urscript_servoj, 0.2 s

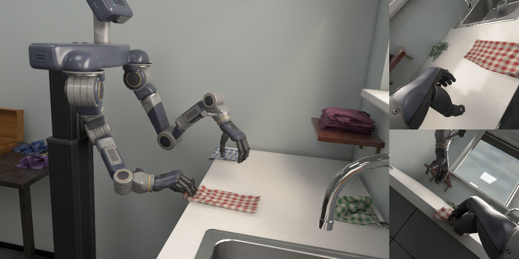R joints 73 -45 -28 106 78 -64 -116, 420 -101 916, 72 26 -64, 60 22 77, 0, tips 16 46 124, 22 57 127, 4 58 124, -12 50 120, -27 52 110. L joints 6 34 -21 98 18 -92 -3, 532 87 1002, 0 0 -100, -90 43 0, 65, tips 15 -7 125, 21 -86 125, 4 -86 125, -13 -87 122, -28 -89 109. Torso joints 646. Base. Camera 690 -1188 1442, -23 94 -25, 97 25 5
servoj([1.2746, -0.7886, -0.4950, 1.8441, 1.3556, -1.1210, -2.0232]) # right
rq_move(255) # right
set_thumb([0.016, 0.046, 0.124]) # right
set_index([0.022, 0.057, 0.127]) # right
set_middle([0.004, 0.058, 0.124]) # right
set_ring([-0.012, 0.050, 0.120]) # right
set_little([-0.027, 0.052, 0.110]) # right
servoj([0.1100, 0.5883, -0.3698, 1.7078, 0.3089, -1.6013, -0.0606]) # left
rq_move(83) # left
set_thumb([0.015, -0.007, 0.125]) # left
set_index([0.021, -0.086, 0.125]) # left
set_middle([0.004, -0.086, 0.125]) # left
set_ring([-0.013, -0.087, 0.122]) # left
set_little([-0.028, -0.089, 0.109]) # left
set_torso([0.646])
set_base([0.000, 0.000, 0.0000])

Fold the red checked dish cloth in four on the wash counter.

servoj([1.2754, -0.7885, -0.4991, 1.8469, 1.3509, -1.1162, -2.0153]) # right
set_thumb([0.021, 0.082, 0.101]) # right
set_index([0.019, 0.031, 0.115]) # right
set_middle([0.005, 0.048, 0.120]) # right
set_ring([-0.012, 0.049, 0.119]) # right
rq_move(85) # left
set_thumb([0.015, -0.007, 0.124]) # left
set_little([-0.027, -0.089, 0.109]) # left
